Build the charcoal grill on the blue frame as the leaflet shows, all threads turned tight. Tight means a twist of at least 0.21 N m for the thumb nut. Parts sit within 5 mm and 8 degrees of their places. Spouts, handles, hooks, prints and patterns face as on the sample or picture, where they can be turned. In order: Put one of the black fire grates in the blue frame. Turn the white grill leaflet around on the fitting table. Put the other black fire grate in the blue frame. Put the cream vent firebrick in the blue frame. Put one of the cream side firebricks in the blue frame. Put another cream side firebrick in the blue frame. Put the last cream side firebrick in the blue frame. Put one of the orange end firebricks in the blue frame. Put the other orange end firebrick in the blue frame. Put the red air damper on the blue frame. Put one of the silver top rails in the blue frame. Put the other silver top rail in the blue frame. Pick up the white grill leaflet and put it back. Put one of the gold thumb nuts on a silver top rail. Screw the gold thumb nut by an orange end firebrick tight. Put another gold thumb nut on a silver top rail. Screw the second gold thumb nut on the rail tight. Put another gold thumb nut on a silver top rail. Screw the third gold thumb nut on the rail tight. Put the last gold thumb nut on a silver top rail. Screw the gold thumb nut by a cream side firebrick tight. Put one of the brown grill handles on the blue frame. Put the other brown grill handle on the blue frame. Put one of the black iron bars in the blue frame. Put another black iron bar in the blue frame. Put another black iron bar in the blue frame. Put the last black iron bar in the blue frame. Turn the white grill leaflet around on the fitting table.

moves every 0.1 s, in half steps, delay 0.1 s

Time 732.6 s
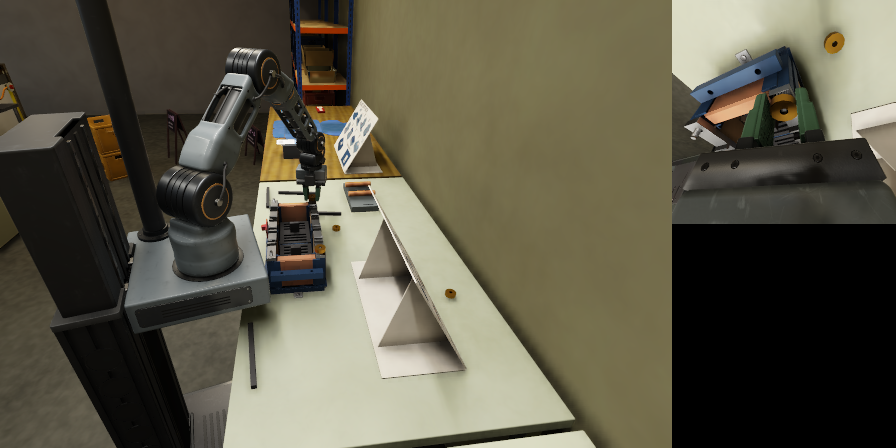C530 R488642524501600500598499480027e459533468

R501500498502610501500
R501500498502610501500
R501500498502610501500
R500500500502608501500
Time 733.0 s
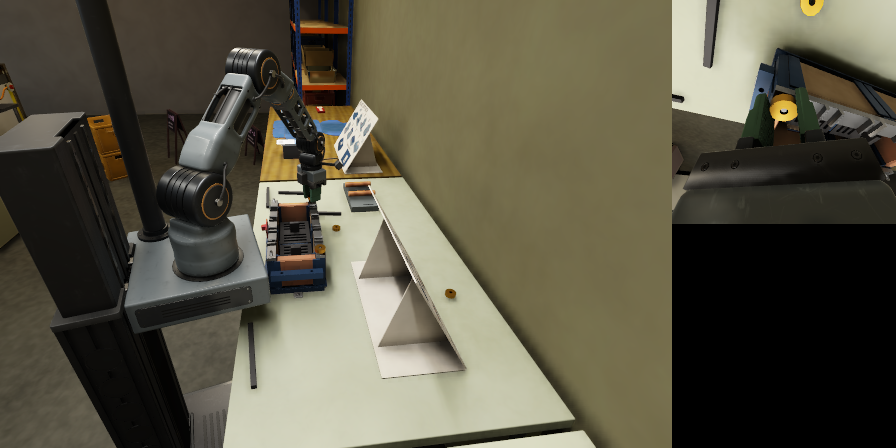C530 R488642524501600500553499415027e459533468

R500500500502608501500
R501500498502610501500
R501500498502610501500
R501500498502610501500
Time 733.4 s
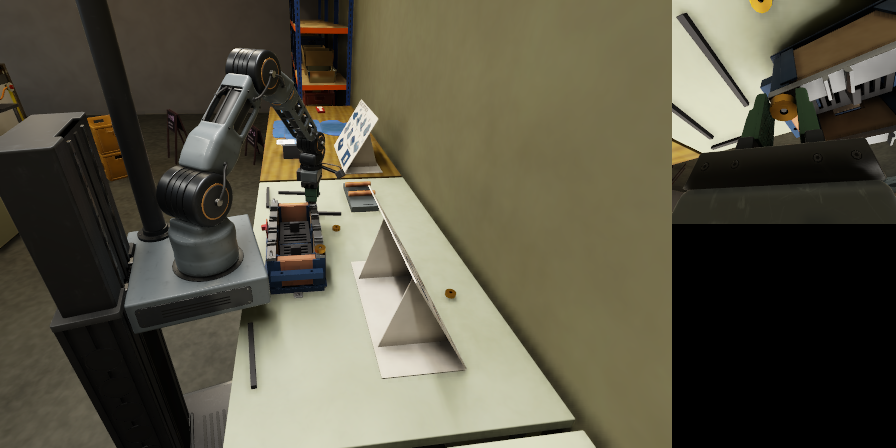C530 R488642524501600499476499403027e459533469

R501500498503606499500
R501500498503594499500
R501498498503576499500
R501498498503552499500
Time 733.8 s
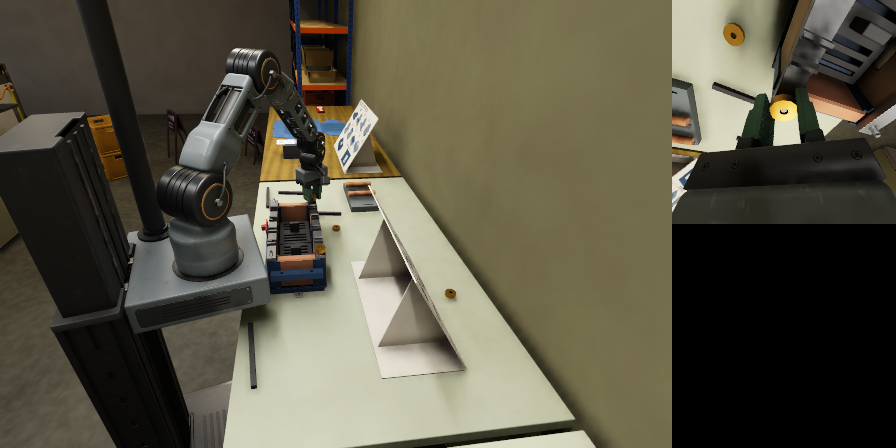C530 R488642524501600499418500443027e459533469

R501498498503534499500
R501498498501524498500
R501498498500522500500
R501498498500522500500
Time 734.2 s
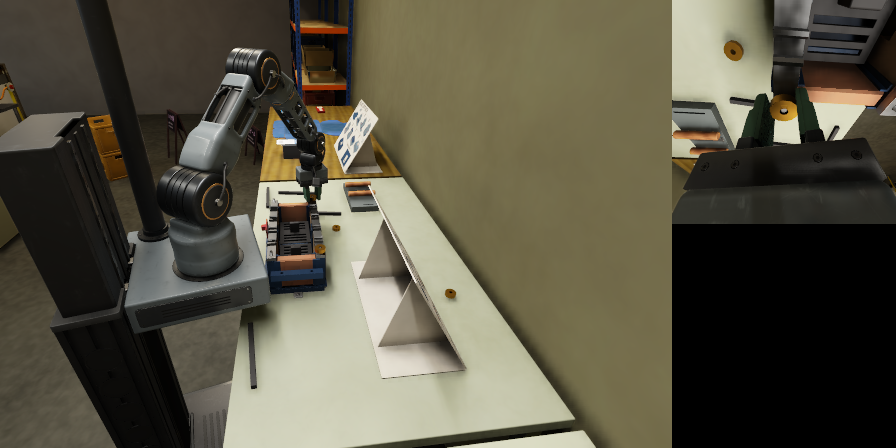C530 R488642524501600500406500465027e459533468

R501498498500522500500
R501498498500520500500
R501498498500520500500
R501498498500518500500
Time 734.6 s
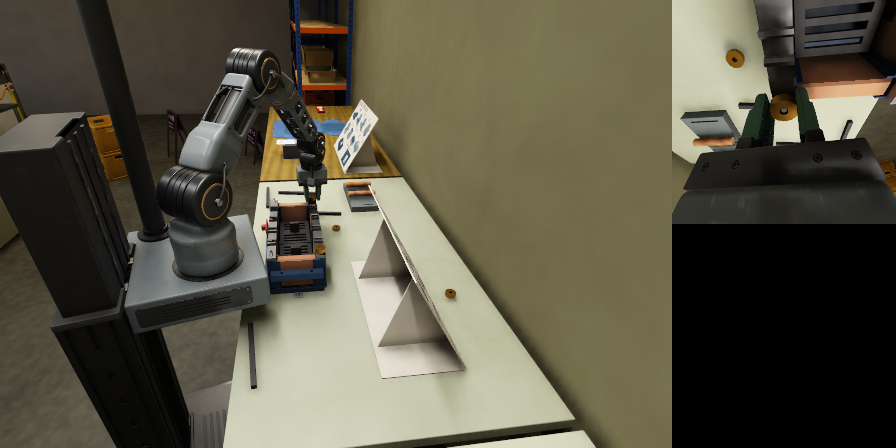C530 R488642524501600500402501480027e459533468

R501498498500512500500
R501498498500510500500
R500500500500498500500
hold
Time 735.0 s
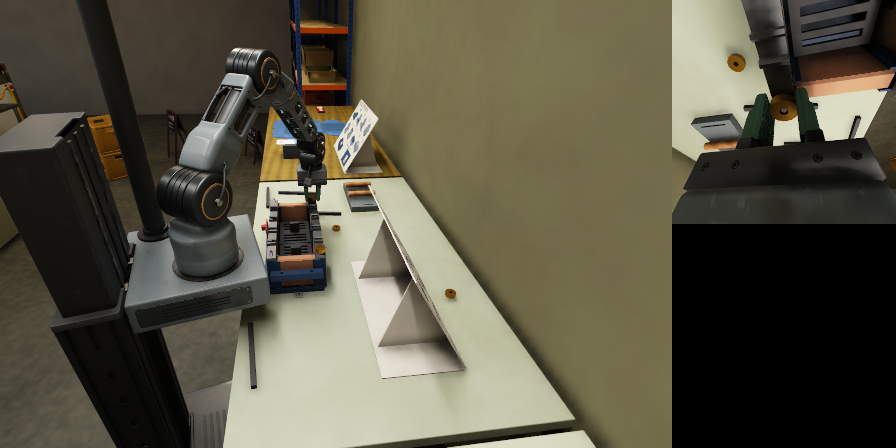C530 R488642524501600500401501487027e459533468

hold
hold
hold
R501500498500496500513
hold
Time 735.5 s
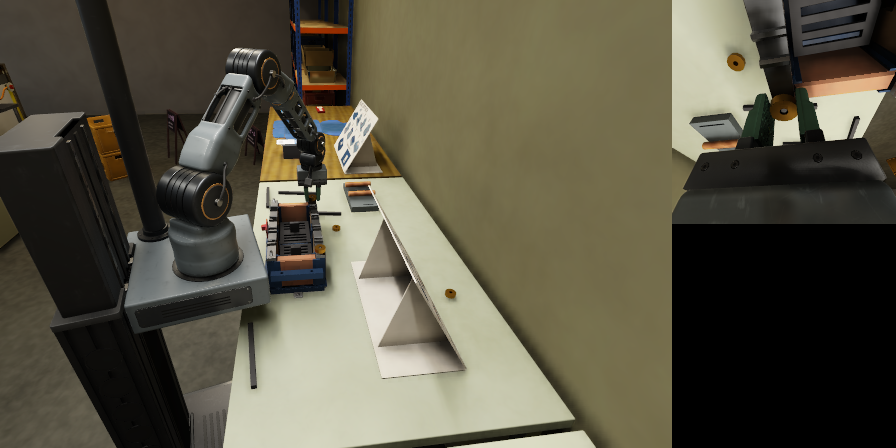C530 R488642524501600500401501485027e459533468

R501500498500498500500
hold
hold
hold
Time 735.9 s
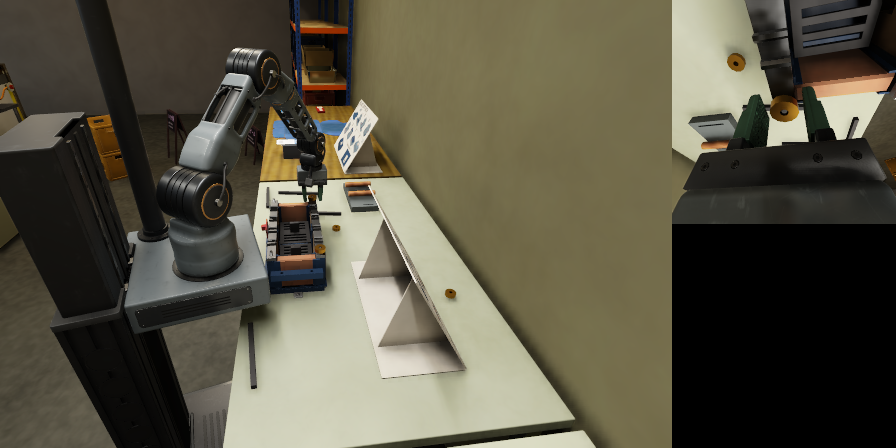C530 R488642523501600500401501484040e459533468

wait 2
R500484500500500500512
R504470501
R516460502
R532460501500502500500
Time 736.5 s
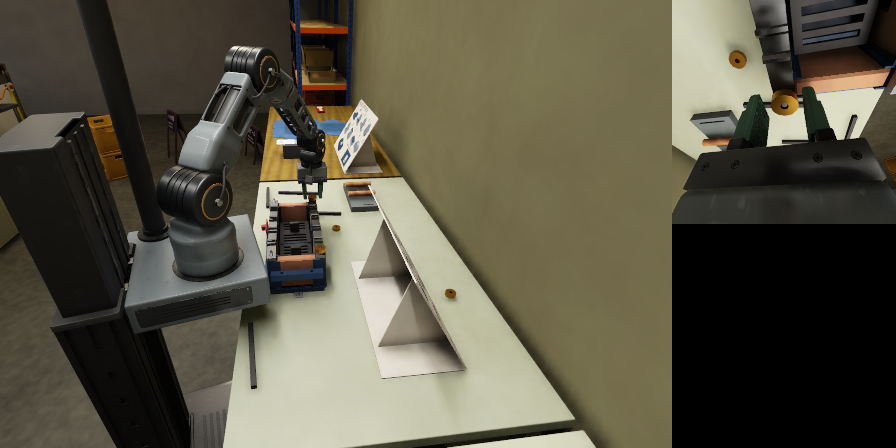C530 R488640523501600500401501484040e458531467

R555472501500504500500
R568492501500504500500
R565522502
R552546502500502500500
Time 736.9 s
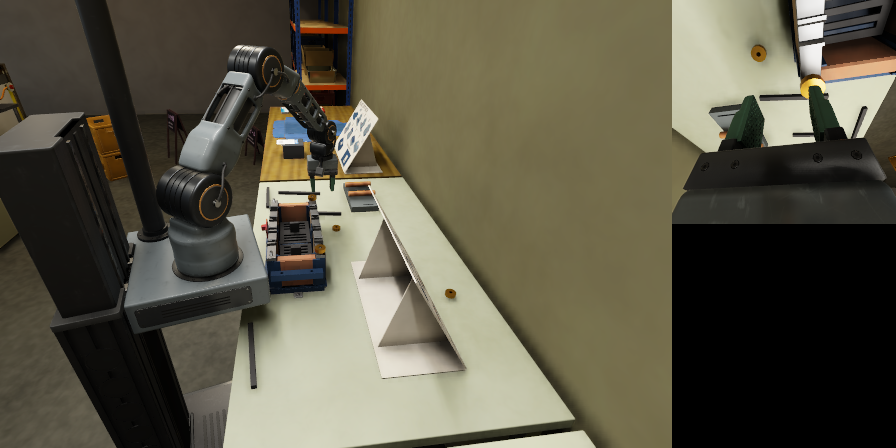C530 R499633524501600500401501486052e462532466

R538570501500502500500
R529586502500502500500
R518592502
R511586500
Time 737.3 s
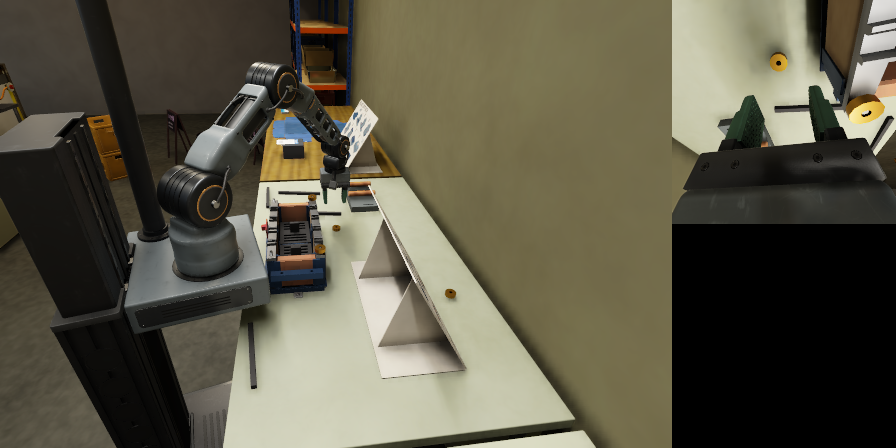C530 R508647524500600500401500488052e470542471

R505566498
R503548499
R500532500
R500522500
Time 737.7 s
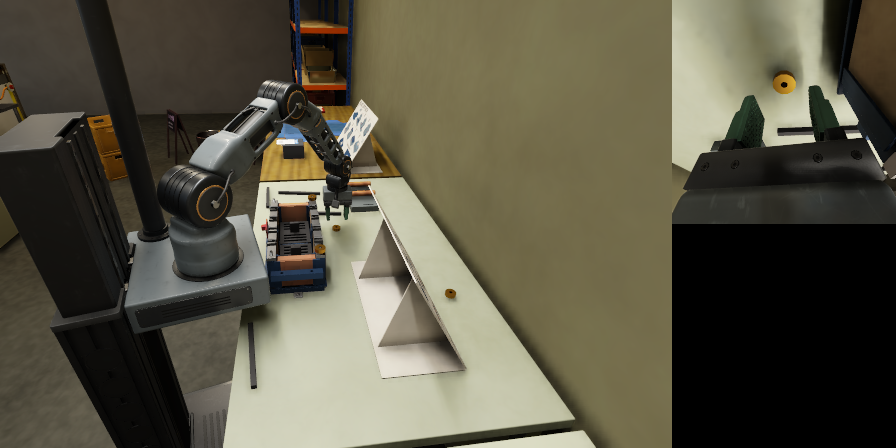C530 R509661524500600500401500488052e473551475

R500512500
hold
hold
hold
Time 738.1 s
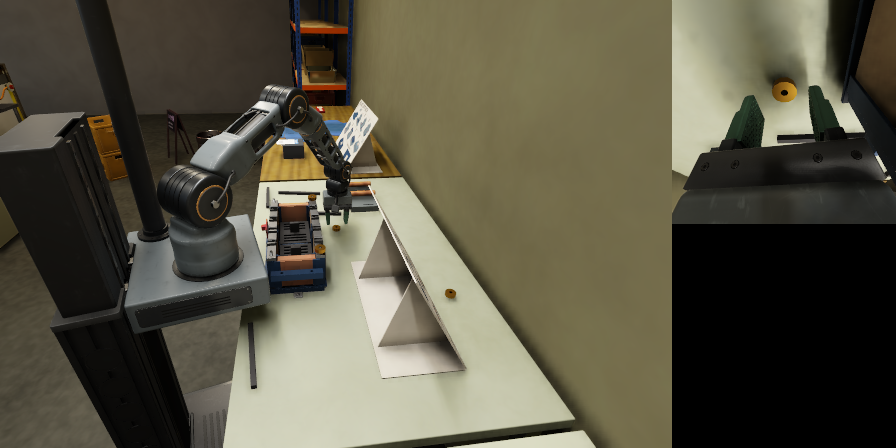C530 R509665524500600500401500488052e474554476

R500510500498502499500
R498522499
R498532499
R500532500
R501528498
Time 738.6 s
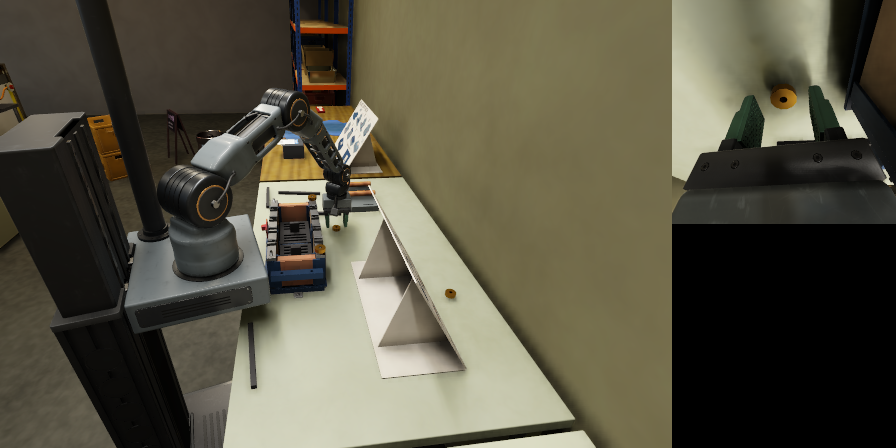C530 R509669524501600499401500489052e474556477

R500520500
R500510500
hold
hold
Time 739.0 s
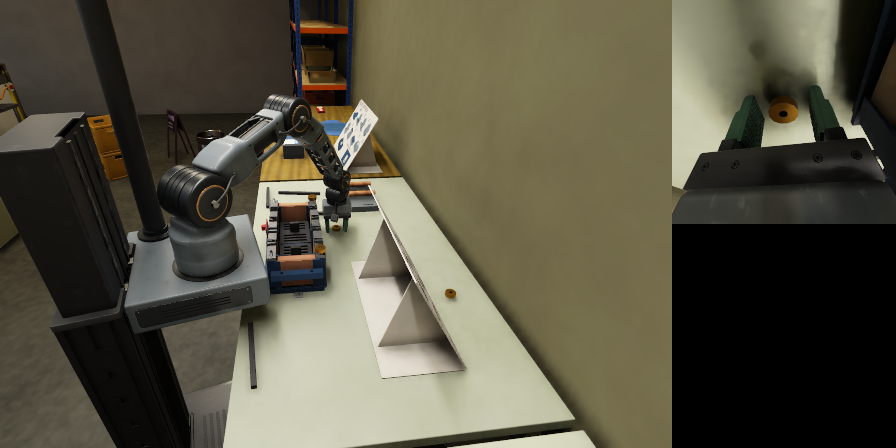C530 R509674524500600499401500489052e475560478

R501500498500500500460
R501500498500500500460
R500500500500500500460
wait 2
R500500500500500500460
